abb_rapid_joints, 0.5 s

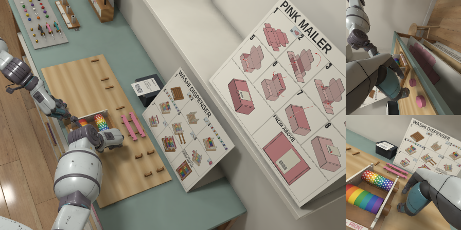R joints 92 43 -92 106 35 -58 82, 735 -71 51, 0 17 -98, 100 2 1, 20, tips 21 30 153, 22 86 155, 8 55 93. L joints 66 63 -72 121 38 -26 -33, 636 163 58, 71 1 -71, -1 100 0, 19, tips 22 -30 153, 23 -86 154, 9 -54 93. Torso joints 476. Base. Camera 403 -839 1388, 39 48 -79, 88 -45 16
T_ROB_R: MoveAbsJ [92.3,42.8,-92.3,106.2,34.9,-58.0,81.7], vmax, fine, tool0;
T_ROB_R: g_MoveTo 19.6;
T_ROB_R: Set_thumb [21.4,30.1,153.2];
T_ROB_R: Set_index [22.5,85.7,154.7];
T_ROB_R: Set_middle [8.4,54.5,92.5];
T_ROB_L: MoveAbsJ [65.8,63.4,-71.6,121.3,38.4,-25.9,-33.3], vmax, fine, tool0;
T_ROB_L: g_MoveTo 19.2;
T_ROB_L: Set_thumb [21.6,-30.4,153.1];
T_ROB_L: Set_index [22.7,-86.0,154.3];
T_ROB_L: Set_middle [8.9,-53.9,92.9];
Set_torso [476.1];
Set_base [0.0,0.0,0.0];

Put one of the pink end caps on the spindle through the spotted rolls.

T_ROB_R: g_MoveTo 19.4;
T_ROB_R: Set_thumb [21.2,29.9,153.3];
T_ROB_R: Set_index [22.4,85.4,154.6];
T_ROB_R: Set_middle [8.0,54.1,92.5];
T_ROB_L: MoveAbsJ [63.0,62.0,-71.1,119.3,35.1,-24.6,-32.3], vmax, fine, tool0;
T_ROB_L: g_MoveTo 19.1;
T_ROB_L: Set_thumb [21.7,-30.0,153.1];
T_ROB_L: Set_index [22.6,-86.2,154.3];
T_ROB_L: Set_middle [8.8,-54.0,92.5];
Set_base [0.1,0.1,0.0];
